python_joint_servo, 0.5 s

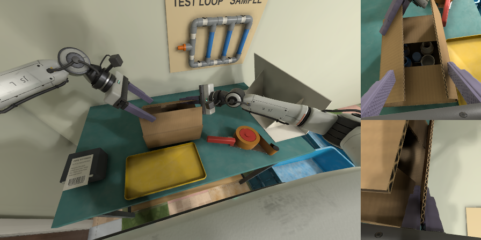R joints 51 55 -67 98 -101 21 -78, 606 -146 923, 63 63 -45, 59 -1 81, 3. L joints 87 34 -87 86 -66 63 -44, 515 15 989, -1 -61 -79, -100 0 2, 101. Torso joints 373. Base. Head -14 50. Camera 144 -19 1338, 62 -16 -77, -24 -97 0
right.servo_j([0.894, 0.964, -1.173, 1.717, -1.755, 0.363, -1.366])
right.gripper.move(0.003)
left.servo_j([1.523, 0.590, -1.515, 1.497, -1.159, 1.101, -0.764])
left.gripper.move(0.101)
torso.move(0.373)
base.move(0.000, 0.000, 0.000)
head.move(-0.245, 0.874)

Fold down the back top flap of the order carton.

right.servo_j([0.886, 0.975, -1.170, 1.723, -1.685, 0.361, -1.451])
right.gripper.move(0.022)
left.servo_j([1.485, 0.587, -1.533, 1.492, -1.196, 1.056, -0.777])
left.gripper.move(0.100)
base.move(0.000, 0.000, -0.001)
